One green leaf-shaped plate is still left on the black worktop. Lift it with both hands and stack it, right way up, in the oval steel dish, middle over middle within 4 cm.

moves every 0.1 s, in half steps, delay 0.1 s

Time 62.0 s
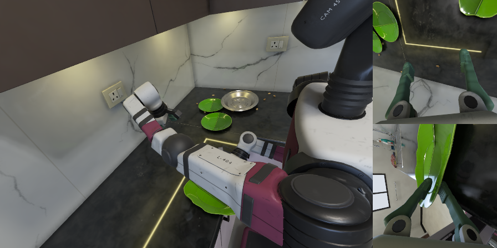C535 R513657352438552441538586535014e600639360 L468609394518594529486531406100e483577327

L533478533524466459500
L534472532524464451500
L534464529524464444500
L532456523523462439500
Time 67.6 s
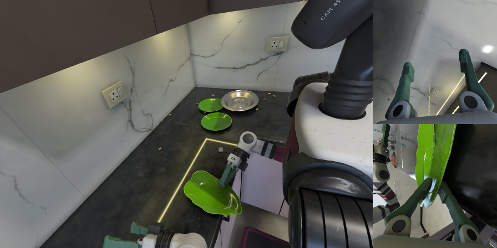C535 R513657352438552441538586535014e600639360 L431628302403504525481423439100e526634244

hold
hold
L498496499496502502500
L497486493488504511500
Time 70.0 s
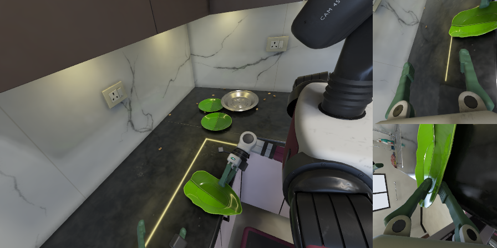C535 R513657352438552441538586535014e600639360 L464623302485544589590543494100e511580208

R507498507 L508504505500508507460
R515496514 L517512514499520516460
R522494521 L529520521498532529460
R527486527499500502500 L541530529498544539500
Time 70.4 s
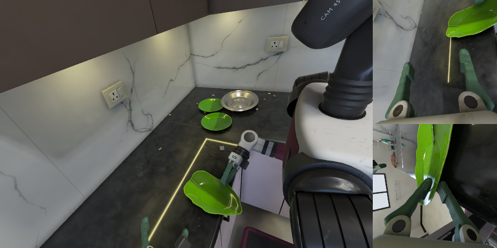C535 R515656354438552441538586535014e602639362 L466625304491543590585550485100e512585208

R532462535499502502500 L546534532498552544500
R536440547499504502510 L546534532497554546460
R541452572495512504500 L545536529498554547460
R548476595492520505500 L545538527498554547460
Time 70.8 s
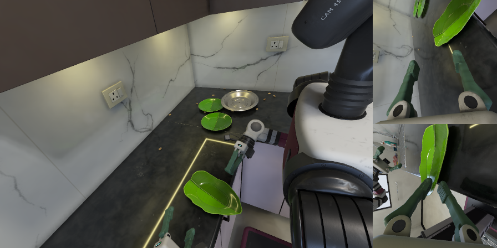C535 R522647363436550442537586534014e611637376 L476632311510544589552574457071e515605216

R552492608492526505500 L546536525498554547460
R554498611494528506500 L544536524498554547460
R553500613495530504500 L541538522499554545500
R551502612495530504500 L537540520499550542500
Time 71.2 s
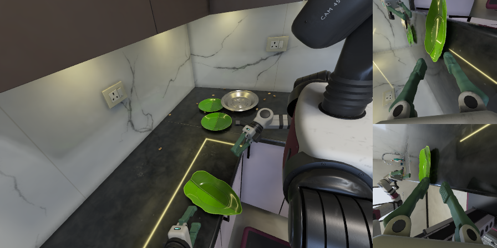C535 R534645387425546452540589522024e630620395 L486640316528551581503584446035e517622230

R550502614496530502500 L527544520498534529500
R552504615497532501500 L519546519498518513500
R556504613497532501500 L512536515
R558502612499532502500 L508524510499502502500
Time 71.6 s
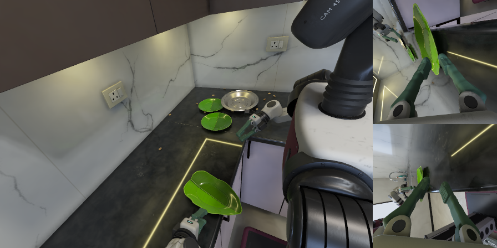C535 R545645411416544468543590509024e641603402 L491650321536557574476582449018e522634246

R558502612500532500500 L503512502
R560504610500534500500
R562504610500534500500
R566502607502534501500 L500500500
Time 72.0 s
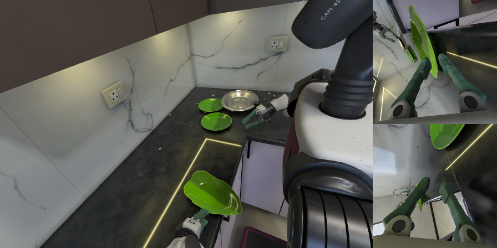C535 R558645435411543487544590498024e645591406 L492652322536557574475582448018e525636250

R569502607503536499500
R572504606503538499500 L500500500
R576504604503538499500
R578502603506538499500
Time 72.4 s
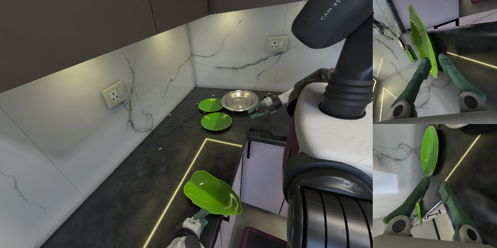C535 R573645458411544510542590487024e645586408 L492652322536557574475582448018e525636250

R579502602506540499500
R580502600506542499500
R583504599507542497500
R579508595507542497500
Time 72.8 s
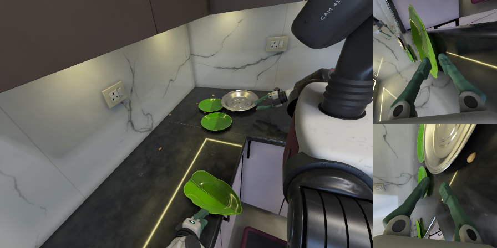C535 R590645480418544536538590479024e644587409 L492652322536558574475582448018e525636250

R557522573506532499500
R532536550504522498500
R512536529
R500528514
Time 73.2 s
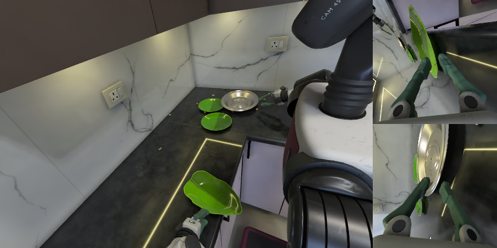C535 R600650494427543553535590474024e639596410 L492652322536558574475582448018e525636250

R497516505
R500506500500502500500
hold
R501500498
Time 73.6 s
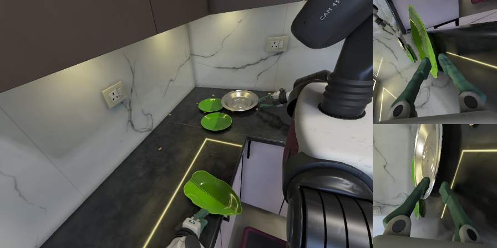C535 R600653495428543554534590474024e635601411 L492652322536558574475582448018e525636250

hold
hold
R480502516
R463504528499500497500
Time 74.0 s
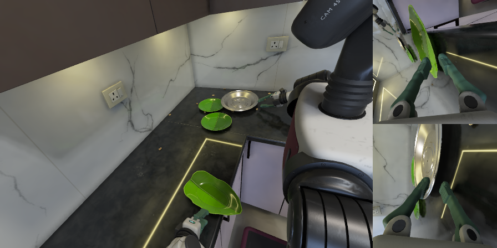C535 R599653495428543554535590474024e636601410 L492652322536558574475582448018e525636250

R460508529
R468508524
R476508518
R482506512
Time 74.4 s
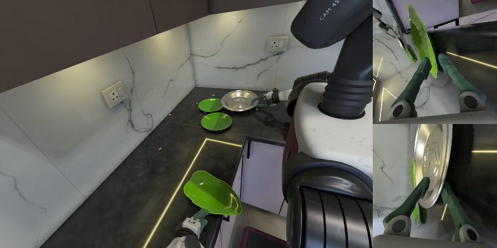C535 R591654501428544554535590474024e628605415 L492652322536558574475582448018e525636250

R487504508
R491502506500500500476
R494500506
hold
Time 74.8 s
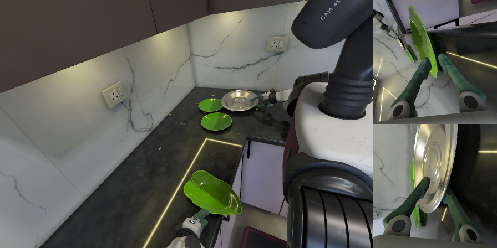C535 R589655503428544554535590474024e623608417 L492652322536558574475582448018e525636250

hold
hold
hold
hold
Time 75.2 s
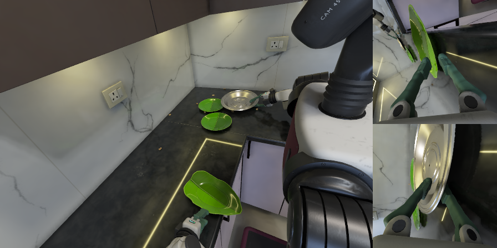C535 R589655503429544554535590474011e622608417 L492652322536558574475582448018e525636250

hold
hold
hold
hold
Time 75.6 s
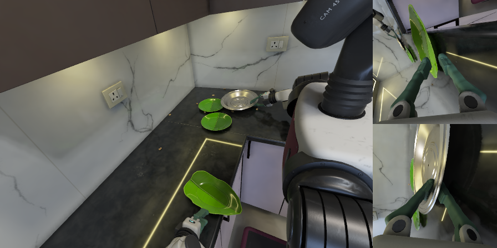C535 R589656503429545554536589473003e622608417 L492652322536558573475582448018e525636250

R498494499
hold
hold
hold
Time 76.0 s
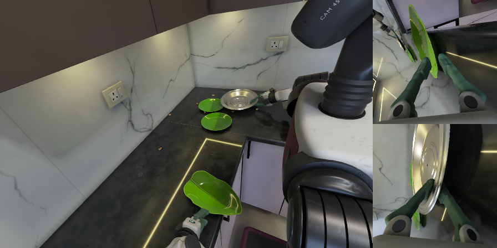C535 R588655503429545554536589473002e623607417 L492652322536558574475582448018e525636250

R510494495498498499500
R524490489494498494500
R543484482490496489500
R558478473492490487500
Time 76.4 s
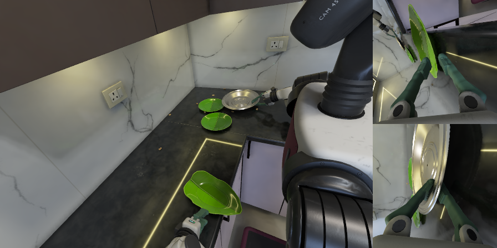C535 R592654502430550551540587470002e625605417 L492652322536558573475582448018e525636250

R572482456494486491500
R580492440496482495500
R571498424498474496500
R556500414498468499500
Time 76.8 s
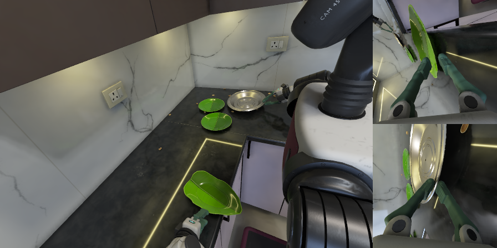C535 R608651491428556541549583472006e634598415 L492652322536558574475582448018e525636250

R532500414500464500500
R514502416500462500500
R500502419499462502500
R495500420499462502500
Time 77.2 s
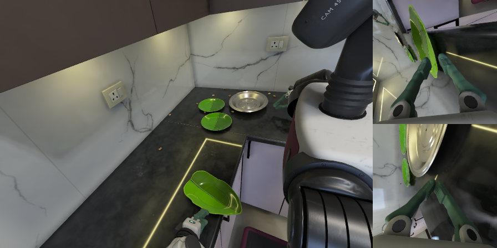C535 R614651473420557521555582486000e639596410 L492652322536557574475582448018e525636250

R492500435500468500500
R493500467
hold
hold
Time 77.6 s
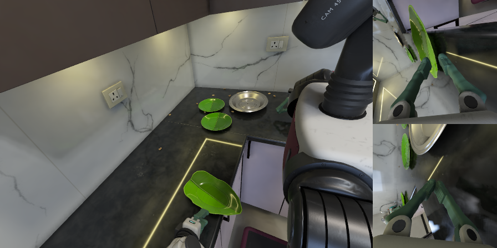C535 R613651463418557507556582495000e643593407 L492652321536558574475582448018e525636250

R499500509502508501524
R502502516502516504500
R503502521501522506500
R502502530503528507500
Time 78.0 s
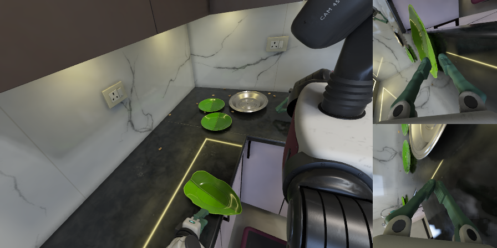C535 R613651465418555514554584492000e644592406 L492652322536558574475582448018e525636250

R503502533503532507500
R501502534503532507500
R499502538503532507500
R497502541503532507500
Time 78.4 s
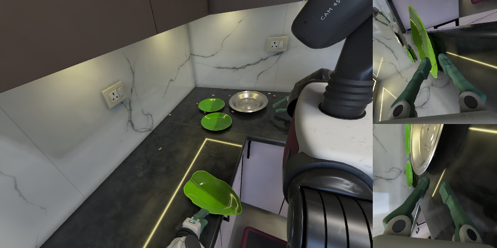C535 R613652472420550533547586482024e646592404 L492652322536558574475582448018e525636250

R494502546503530507500
R493504548503528507500
R493504541504524505500
R493502529503518502500
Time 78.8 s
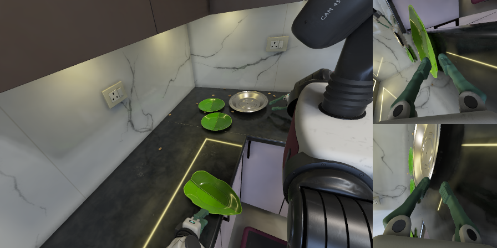C535 R612652482427545551537589474024e645593403 L492652322536558574475582448018e525636250

R495500518502512501500
R497500512501508503500
R500500507
R501500503500502500500
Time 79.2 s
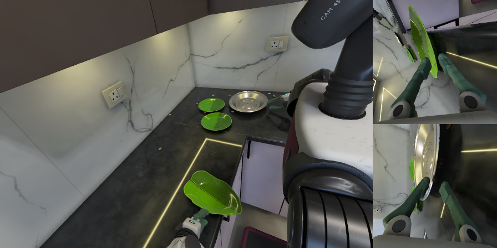C535 R611653486431544557533590472024e645594404 L492652321536558574475582448018e525636250

hold
R500500500
hold
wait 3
R500502500
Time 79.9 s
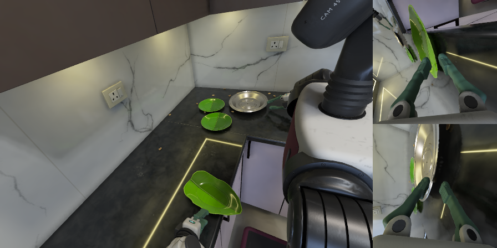C535 R611653486431544558533590472024e645594404 L492652322536558574475582448018e525636250

hold
hold
hold
R488498518501492498500
R474498533501486498500
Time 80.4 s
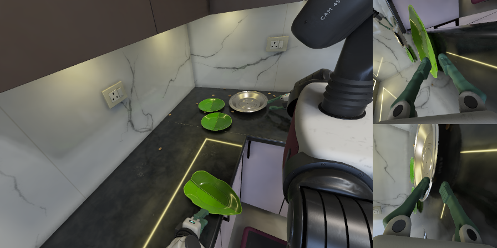C535 R611653486431544558533590472024e644594404 L492652322536558574475582448018e525636250

R468504531498490499500
R469508525
R476504518
R481502511
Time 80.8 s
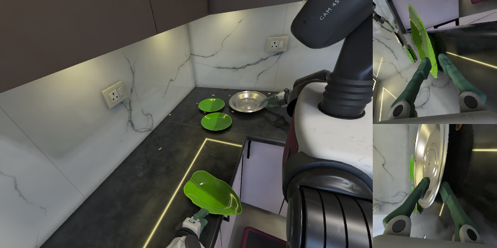C535 R605654493428545553536590474024e636601410 L492652322536558573475582448018e525636250

R487502508
R491502506500500500476
R495502504
R498500503
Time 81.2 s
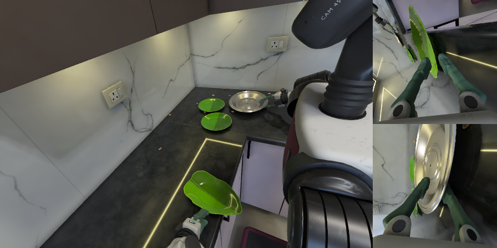C535 R602654495428544553536590474024e633603412 L492652321536558574475582448018e525636250

hold
hold
hold
R498500499
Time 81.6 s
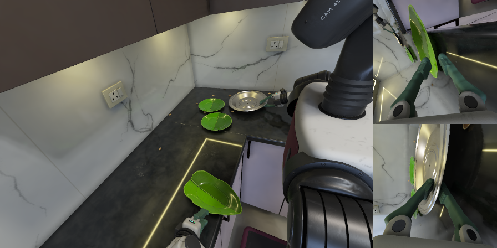C535 R602654495428544553536590474004e633603412 L492652322536558574475582448018e525636250

hold
hold
hold
hold
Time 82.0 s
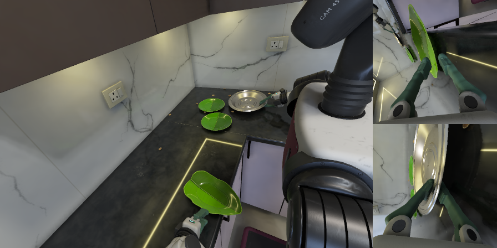C535 R601655495428545552537589473002e633603412 L492652322536558573475582448018e525636250

hold
R501496498
hold
R499496497
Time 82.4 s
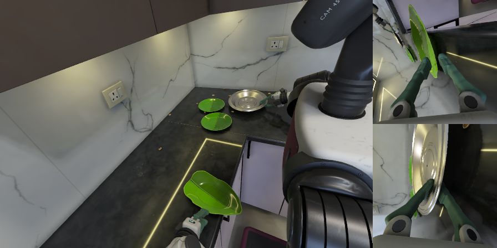C535 R601654495428545552537589473002e633603412 L492652322536558573475582448018e525636250

hold
hold
R508494495498498499500
R519492489496494495500
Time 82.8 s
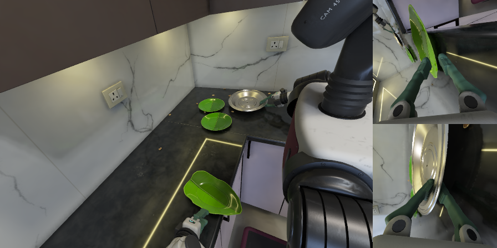C535 R601654495428545552537589473002e633603412 L492652322536558573475582448018e525636250

R533488479495488490500
R543484466493484486500
R544486447495476490500
R539492432498466496500
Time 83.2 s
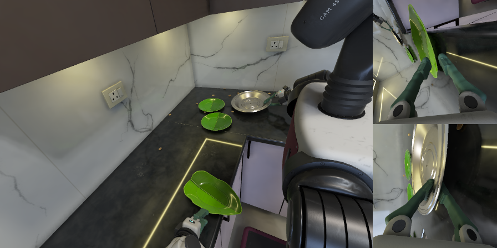C535 R608652491428554544546584472002e637597412 L492652322536558573475582448018e525636250

R525494428498464499500
R511498428500464500500
R503498430502462501500
R498498430501462503500
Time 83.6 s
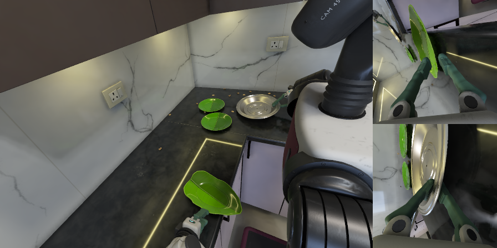C535 R614651476421557523555582484002e639596410 L492652322536558574475582448018e525636250

R494498432501462503500
R491498430501462503500
R479498422501462503500
R465498415501462503500
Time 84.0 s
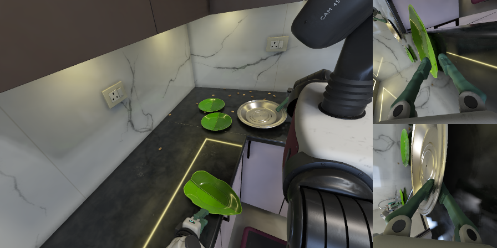C535 R613651461418557499557582501002e640595409 L492652322536558574475582448018e525636250

R446496415501466503500
R427496422499470502500
R413496432498474503500
R406498443499476504500
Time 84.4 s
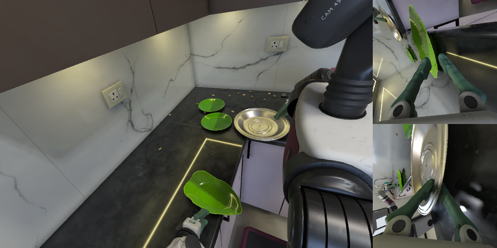C535 R602651443421558478556582515002e647584406 L492652321536558574475582448018e525636250

R402498453501478503500
R399496458499480502500
R396496466498482503500
R394496472499486504500
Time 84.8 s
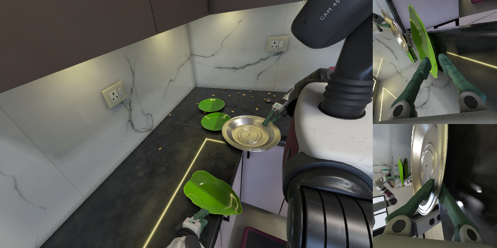C535 R581651432426557465552582524002e645583409 L492652322536558573475582448018e525636250

R391496477501490503500
R391498484501492503500
R389498490
R388496496499498502500
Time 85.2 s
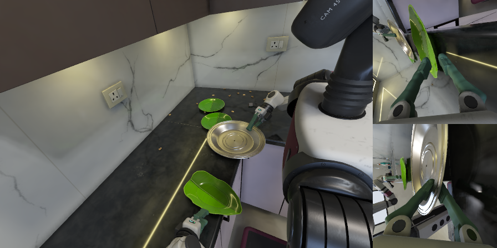C535 R558651426430557458549582529002e637595413 L492652322536558573475582448018e525636250

R388496499
R388496499499500504500
R388496496499500504500
R388496496
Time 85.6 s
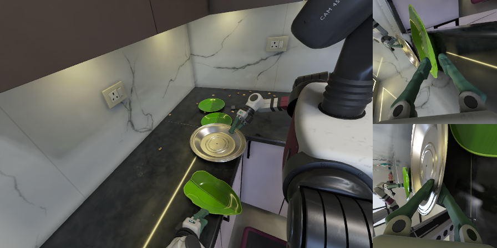C535 R535651426430557456549582530002e621610416 L492652322536558573475582448018e525636250

R391496496
R391496491
R392496487501498503500
R394496483
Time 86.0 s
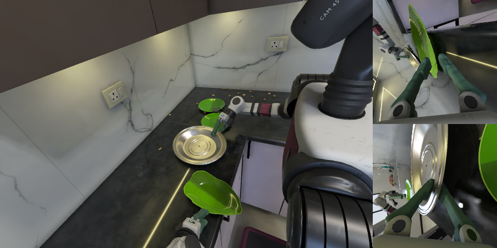C535 R510651424431557456548582530002e600620418 L492652322536558573475582448018e525636250

R397496471499496502500
R403496458499494502500
R410498448499492504500
R416500443498492506500
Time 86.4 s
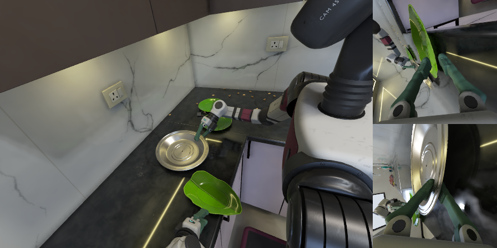C535 R488651418433557453547582532002e577624415 L492652322536558573475582448018e525636250

R430504450495492508500
R443510463492494512500
R459512475492498512500
R472510484493500510500
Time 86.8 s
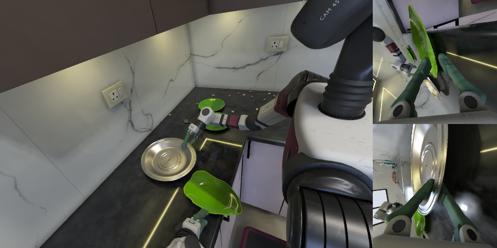C535 R471653407433553447541585532002e561624409 L492652321536558574475582448018e525636250

R484508492495500508500
R490506493496498507516
R493502496
hold
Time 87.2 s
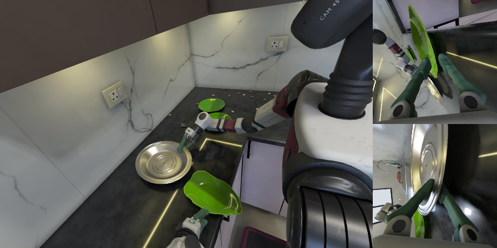C535 R467655405431547445537588529002e557624407 L492652322536558574475582448018e525636250

hold
hold
hold
hold
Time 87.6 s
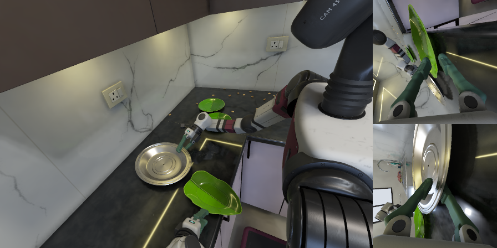C535 R466655405431546445536589529016e556624407 L492652322536558574475582448018e525636250

hold
hold
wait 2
R500502500
R500504500
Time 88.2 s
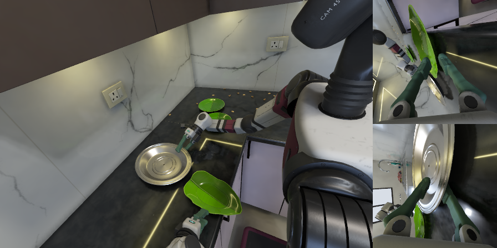C535 R466655405431546445536589529022e556624407 L492652322536558574475582448018e525636250

hold
hold
hold
R508496505497500505500
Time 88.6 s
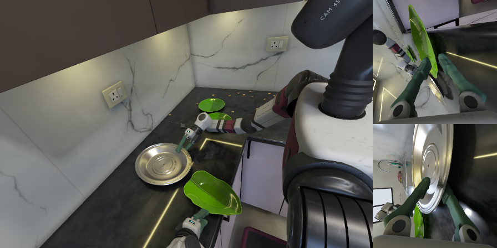C535 R466656405431546444536589529022e556624407 L492652322536558574475582448018e525636250

R516494513495500508500
R523496520
R528494523
R538494530
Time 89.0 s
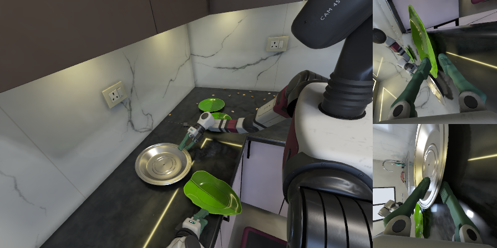C535 R470655408429542443533591527022e559624408 L492652321536558574475582448018e525636250

R550494530498500499496
R556482491501498498500
R560474444502496497500
R563480417503496495500
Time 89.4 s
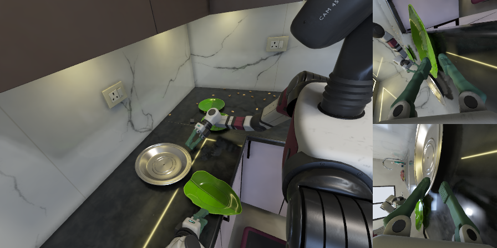C535 R481652409430543443534590528022e568626410 L492652322536558573475582448018e525636250

R566490409503494495500
R568498410503494495500
R567504412503496495500
R568506413503498495500
